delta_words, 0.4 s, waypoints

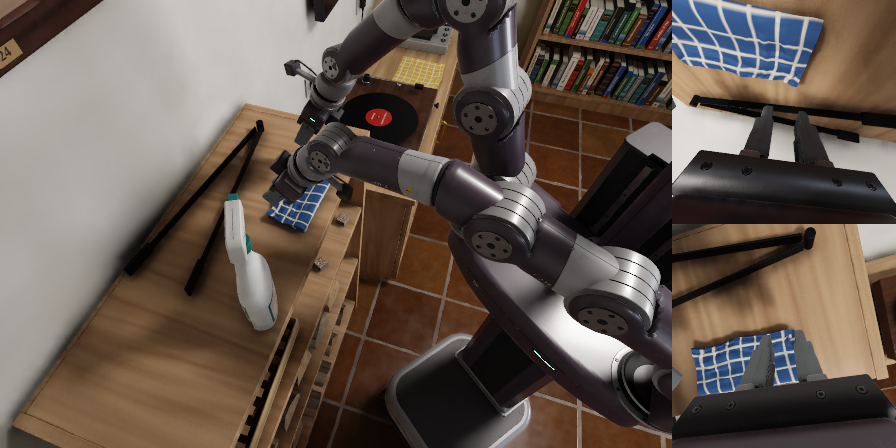R -75 636 697, -38 91 16, 39 0 92, 28. L -128 635 535, -53 80 29, -42 5 -91, 29. Camera 1032, -1 82 58, 100 1 0

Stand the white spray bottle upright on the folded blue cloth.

R right 21 up 6 away 24 tipaway 0 L right 17 up 26 near 38 tipaway 2 ccw 2 tipleft 6 open 6
